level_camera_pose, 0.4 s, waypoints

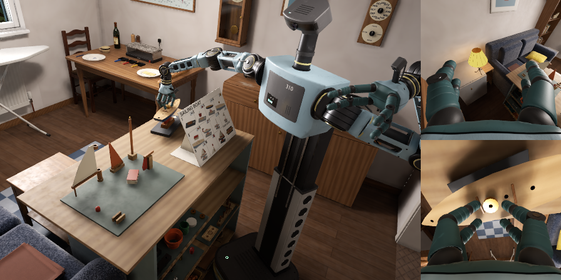R -197 782 1582, 0 100 0, -61 0 -79, 34, tips 19 -25 131, 19 25 131, -19 25 131, -19 -25 131. L 349 278 592, -87 33 -38, -41 -2 91, 112, tips 19 66 131, 19 -66 131, -19 -66 131, -19 66 131. Base. Camera 924, 5 54 84, 100 -8 0
R451696646500600500439500421034t500500500i500500500m500500500r500500500 L587570398413533462459498591112t500500500i500500500m500500500r500500500 B500500500

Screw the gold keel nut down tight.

R450696641500600500540500408034
